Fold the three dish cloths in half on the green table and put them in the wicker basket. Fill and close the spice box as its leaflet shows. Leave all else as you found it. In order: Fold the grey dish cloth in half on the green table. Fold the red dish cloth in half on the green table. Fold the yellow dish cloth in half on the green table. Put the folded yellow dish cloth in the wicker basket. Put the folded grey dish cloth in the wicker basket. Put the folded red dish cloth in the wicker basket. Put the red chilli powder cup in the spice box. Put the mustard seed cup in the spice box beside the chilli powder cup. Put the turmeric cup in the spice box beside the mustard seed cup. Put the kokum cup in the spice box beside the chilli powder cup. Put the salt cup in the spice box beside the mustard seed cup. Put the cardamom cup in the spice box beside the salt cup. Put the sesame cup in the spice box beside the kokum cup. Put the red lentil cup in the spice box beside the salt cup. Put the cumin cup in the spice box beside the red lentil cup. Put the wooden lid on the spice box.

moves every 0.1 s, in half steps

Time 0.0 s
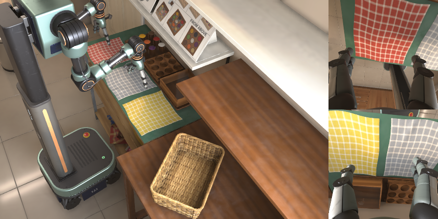C548 R477827604500600500439500579126t500425646i512574647m488574647e414789560 L417827694500600500561500421126t500575645i512426647m488426647e356789647

R498498498t500501500i500499500m500499500 L498498498
R500498498500504498500t500509500i500491500m500491500
R503496494500510498500t500512500i500488500m500488500
R503496492500516498500t500511500i500489500m500489500
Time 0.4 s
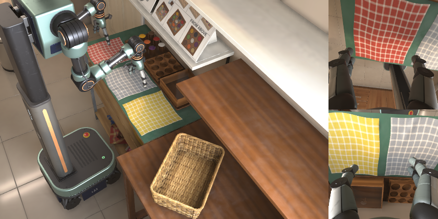C548 R478827603501600500443501582111t500435646i512563647m488563647e414789559 L417827694500600500561500421126t500575645i512426647m488426647e356789647

R503496490498518496500t500508499i500490499m500490499
R503496490499520494500t500506500i500489500m500489500
R503494490498522496500t500506500i500489500m500489500
R505494490498524496500t500506500i500488500m500488500
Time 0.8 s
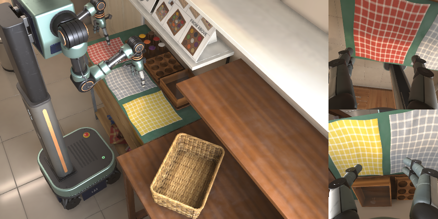C548 R479826601504600498456503590091t500443646i512551647m488551647e413789559 L417827694500600500561500421126t500575645i512426647m488426647e356789647

R507494491501524494500t500507500i500489500m500489500
R505496489501526494500t500508500i500489500m500489500
R506494487499528494500t500508500i500495500m500495500
R506494487499528494500t500509500i500495500m500495500
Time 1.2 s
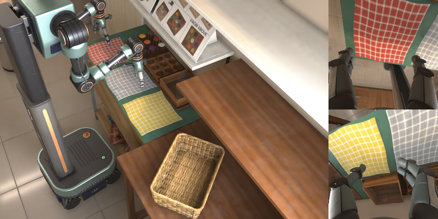C548 R480825599508600497473505596072t500451646i512540647m488540647e413789557 L417827694500600500561500421126t500575645i512426647m488426647e356789647

R505494489499530494500t500509500
R507494489499530494500t500498500i500499500m500499500
R507492487499532494500t500508499i500491499m500491499
R507492487499532494500t500504500i500499500m500499500
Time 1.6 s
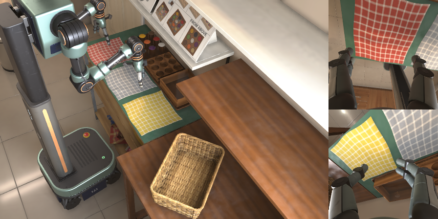C548 R482824597511599494496507600064t500456646i512537647m488537647e413789557 L417827694500600500561500421126t500575645i512426647m488426647e356789647

R507494487499532494500t500510499i500493499m500493499
R507494487499532492500t500501500i500503500m500503500
R507492487499532492500i500503500m500503500
R507492487499532494500
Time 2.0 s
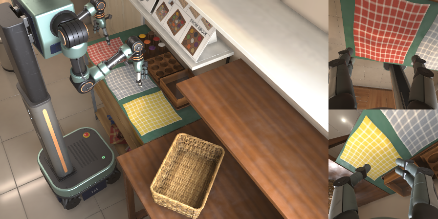C548 R484823594515598489524507597057t500462645i512536646m488536646e413789557 L417827694500600500561500421126t500575645i512426647m488426647e356789647

R507494487499532494500
R507494487499532494500
R507494487499532494500
R507494487499532492500
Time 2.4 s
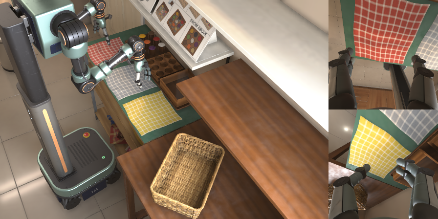C548 R486822591516598485547506588058t500462645i512537646m488537646e415789557 L417827694500600500561500421126t500575645i512426647m488426647e356789647

R507494487499530492500
R506492487499530494500
R505494489499528494500
R507494489499526494500
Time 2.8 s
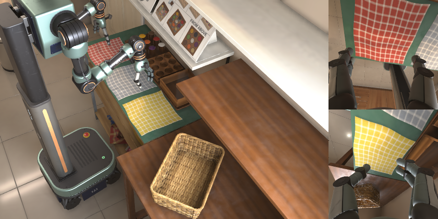C548 R488821589517597481563504577058t500462645i512537646m488537646e416789557 L417827694500600500561500421126t500575645i512426647m488426647e356789647

R507494489498526496500
R505494489498526496500
R505496490499524494500
R505496490499522494500
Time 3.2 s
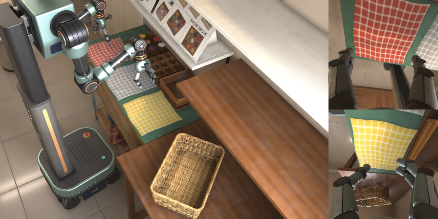C548 R489820587517596476577502564058t500462645i512537646m488537646e418789556 L417827694500600500561500421126t500575645i512426647m488426647e356789647

R505494490500520496500
R503494490500520496500
R503496492500518496500
R502498496498512498500
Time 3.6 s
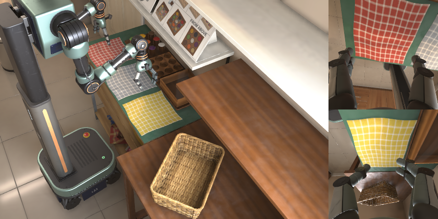C548 R491819585516595474586500551058t500462645i512537646m488537646e420790556 L417827694500600500561500421126t500575645i512426647m488426647e356789647

R500498498
R498498500500500500500
hold
R498498498
hold
R498498498
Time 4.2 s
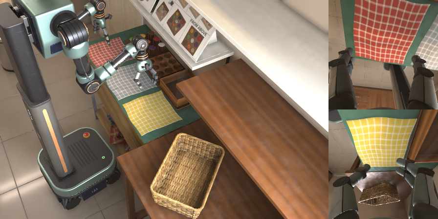C548 R491819585516595473586500550058t500462645i512537646m488537646e421789556 L417827694500600500561500421126t500575645i512426647m488426647e356789647

R498498498
R498496498
hold
R498498498
hold
B499500499
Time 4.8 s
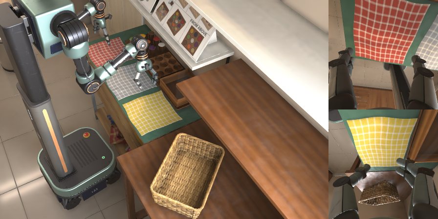C548 R491819584516595473586500550058t500462645i512537646m488537646e421789556 L417827694500600500561500421126t500575645i512426647m488426647e356789647

B490501494
B474502484
B459503475
B450504470
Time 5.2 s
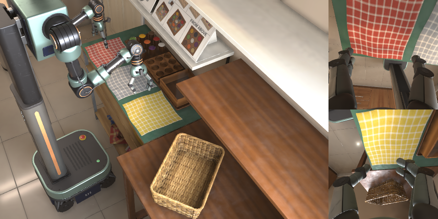C548 R481819571514595472589501546059t500462645i512537646m488537646e411790548 L413828685500600500557500418126t500575645i512426647m488426647e350789642

B450504470
B454503472
B467502479
B483502489
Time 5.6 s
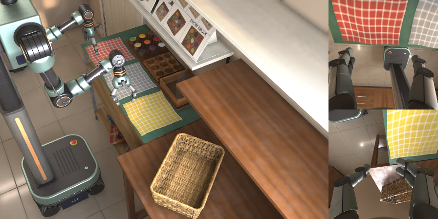C548 R463819552513595472592499539059t500462645i512537646m488537646e392789534 L404827670500600500551500414126t500575645i512426647m488426647e339789632

L509504507
hold
hold
hold
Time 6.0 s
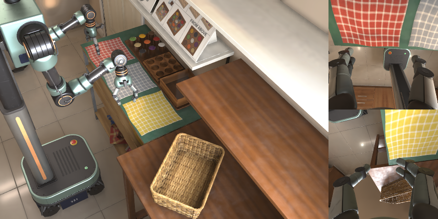C548 R466820554512595471592501539059t500462645i512537646m488537646e392789534 L406828672500600500551500414126t500575645i512426647m488426647e339789633

hold
hold
hold
hold
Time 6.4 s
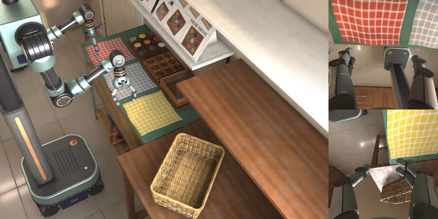C548 R464819553512595471592500539059t500462645i512537646m488537646e391789534 L405827671500600500551500414126t500575645i512426647m488426647e338789632

hold
hold
R496504498e500506500 L496504498e500506500
R496520498e500522500 L496520498e500522500
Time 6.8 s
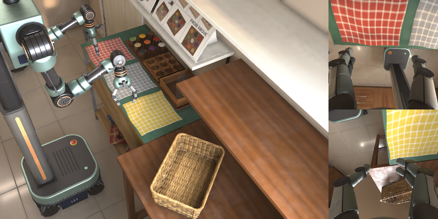C548 R464820553512595471592500539059t500462645i512537646m488537646e391790534 L405828671500600500551500414126t500575645i512426647m488426647e338790632

R498536498e502536500 L498534498e502536500
R498542500e502542500 L500542500e502542500
R500536500e502540502 L500536500e502540502
R498522500e502528502 L498522500e502528502
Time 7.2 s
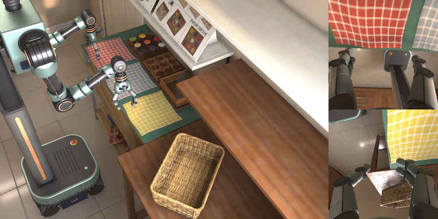C548 R464829553512595471592500539059t500462645i512537646m488537646e391798534 L405837672500600500551500414126t500575645i512426647m488426647e338798633

hold
hold
hold
hold
hold
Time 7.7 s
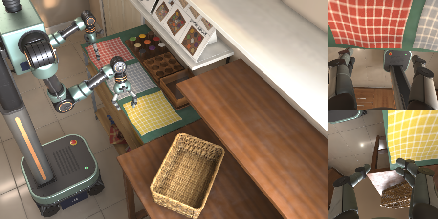C548 R464829553512595471592500539059t500462645i512537646m488537646e391800534 L405837671500600500551500414126t500575645i512426647m488426647e338799633

R501500506502500500500t500501500i500499500m500499500 L504500496500506498500t500492500i500508500m500508500
R502502516506498503500 L511500493500514496500t500488500i500512500m500512500
R502502522508498503500 L515500494500518496500t500489500i500511500m500511500
R502504522508498503500 L517500494501518494500t500491500i500511500m500511500
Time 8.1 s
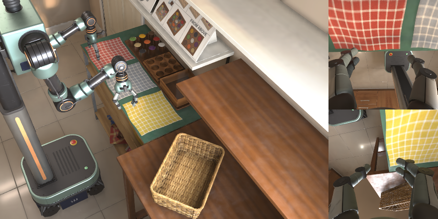C548 R465830556511596474592500540057t500462646i512537646m488537646e392799535 L407838671502600500543499410110t500564646i512437647m488437647e340799631

R503504527510498503500 L519500492499520494500t500493500i500511500m500511500
R503504528510498503500 L519500490499522494500t500494500i500511500m500511500
R503506530512498503500 L523500490501524492500t500494500i500511500m500511500
R505506531512498503500 L523502490501526492500t500494500i500511500m500511500
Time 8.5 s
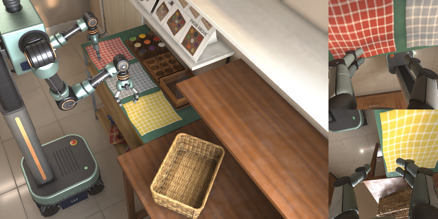C548 R466831563509598482591500541057t500462646i512537646m488537646e394799537 L412838669507600499528497404089t500556646i512450647m488450647e342799630

R506506533512498503500 L523502490499528492500t500493500i500511500m500511500
R504506537514496504500 L525502491499528492500t500492500i500511500m500511500
R504506537513496506500 L525500491499528492500t500491500i500505500m500505500
R504506537511498505500 L525500489501530490500t500491500i500504500m500504500
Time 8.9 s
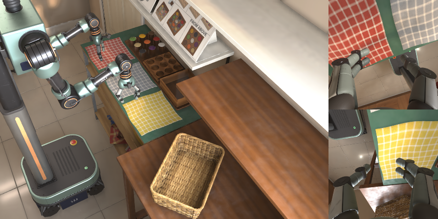C548 R467833570507599490590499543057t500462646i512537646m488537646e397798539 L417839667511599497510496401070t500549646i512461647m488461647e344798629

R506506537514498504500 L527502489501532490500t500491500
R506508537514496504500 L529502489499532490500t500501499i500503499m500503499
R506508539513496506500 L529500489499532490500t500489498i500512498m500512498
R506506541515498506500 L527502489499530492500t500496500i500503500m500503500
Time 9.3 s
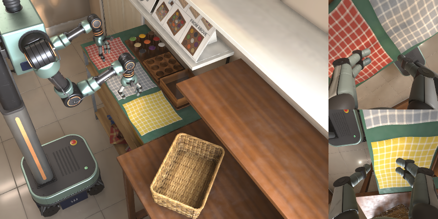C548 R469835580502600500589498545057t500462646i512537646m488537646e400797541 L424839665518598493482496402057t500541645i512466646m488466646e347798629

R506508541516498504500 L529502489499532492500t500484498i500508499m500508499
R506508541514496504500 L530502487501534490500t500501501i500494501m500494501
R504508541513496506500 L527502489501532490500
R506506539515498506500 L529500489499532490500t500507501
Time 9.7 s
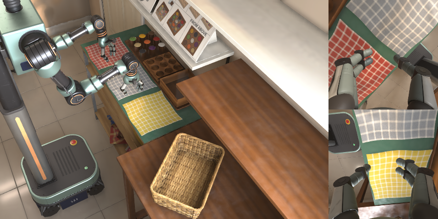C548 R470837589498599511588496547057t500462646i512537646m488537646e404796544 L431840662522597488459498409050t500534646i512466647m488466647e350797630

R506506539514498504500 L529500489499532490500
R506506537514496504500 L527502489499530492500
R504506539514496504500 L525502491499528492500
R504508535514498504500 L525502491501528492500
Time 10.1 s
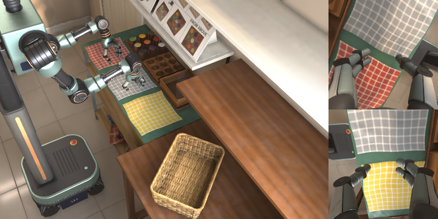C548 R471838597495598520588495548057t500462646i512537646m488537646e407795545 L437841660524596483441500419056t500537646i512464647m488464647e354795631

R504506535512498503500 L525500491501528492500
R504506533511498505500 L523500490499526492500
R505506531512498503500 L521500492499524492500
R503504528512498503500 L521502492501524492500
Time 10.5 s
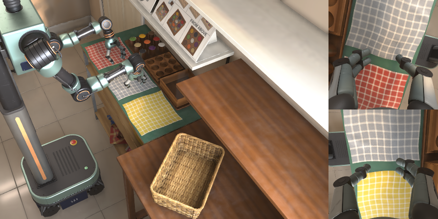C548 R473841605491595529587493549057t500462646i512537646m488537646e410793547 L443842658525594477425504434056t500537646i512464647m488464647e358794633

R501504526510498503500 L521500492501522492500
R503504525508498503500 L517500492499520494500
R504502523508498503500 L515500494498518496500
R502502518508498501500 L513498495500514496500
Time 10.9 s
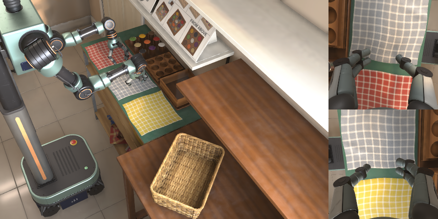C548 R474842611488593534586492550057t500462646i512537646m488537646e413792549 L447842657526593473416508447056t500537646i512464647m488464647e362792635

L507498495500508496500
R498498502
R498498500500500500500
hold
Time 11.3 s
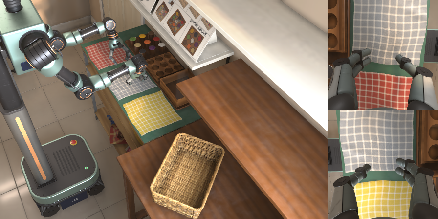C548 R474842613488592536586491550057t500462646i512537646m488537646e413791549 L448842656526592472414509450056t500537646i512464647m488464647e363791635

hold
R498498498
hold
hold
L496496500
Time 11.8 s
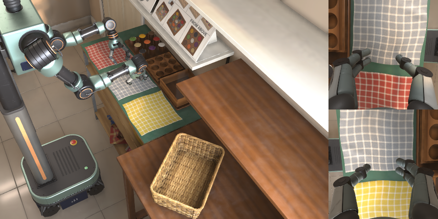C548 R474842613488592536586491550057t500462646i512537646m488537646e413791549 L448842656526592472414509450056t500537646i512464647m488464647e363791635

hold
hold
hold
R498506500 L498506500
R496514500 L498514500
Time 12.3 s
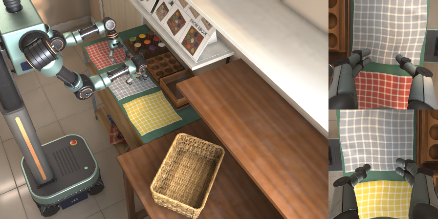C548 R474843613488592536586491550057t500462646i512537646m488537646e413791549 L448842656526592472414509450056t500537646i512464647m488464647e362791635

R496520498 L498520500500500502500
R496522498 L498522502
R496526498500500502500 L498526502
R496528500 L498528502
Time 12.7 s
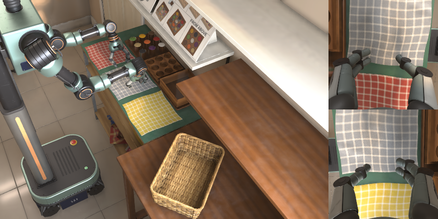C548 R473848612487592536586492550057t500462646i512537646m488537646e413792548 L448848657525592472414508450056t500537646i512464647m488464647e363791636

R496528500 L498528502
R494528497 L496528502
R494526497 L496526502500500500500
R496524498 L496524502
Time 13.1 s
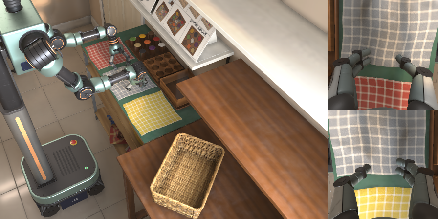C548 R473854612487592536586492550057t500462646i512537646m488537646e413792548 L448854657525593471414508450056t500537646i512464647m488464647e363791637

R496522500 L498522502
R498516500 L498516502
R498508500 L498508500
hold
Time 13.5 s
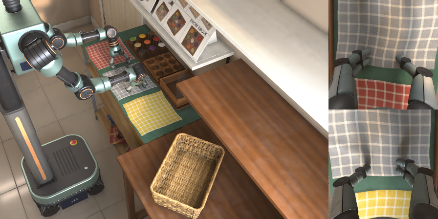C548 R472857612487592536586492550057t500462645i512537646m488537646e414791548 L448857657525592471414508450056t500537645i512464647m488464647e363790638

hold
hold
Rt500503500i500498500m500498500 L500504500500500500500t500497500i500502500m500502500
R496504500t500512498i500491499m500491499 L498502500t500491499i500506499m500506499
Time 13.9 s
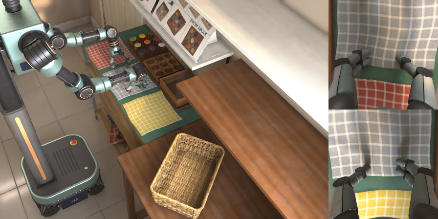C548 R472857612487592536586493550057t500462645i512536647m488536647e415791548 L448857657525592471414507450056t500537645i512464647m488464647e364790638

Rt500525494i500481496m500481496 Lt500481496i500514497m500514497
Rt500535488i500474493m500474493 L500502500502500498500t500476494i500517496m500517496
Rt500527490i500478494m500476494 Lt500478493i500517496m500518496
R496500496500500498500t500486505i500509503m500507503 Lt500506503i500496502m500497502
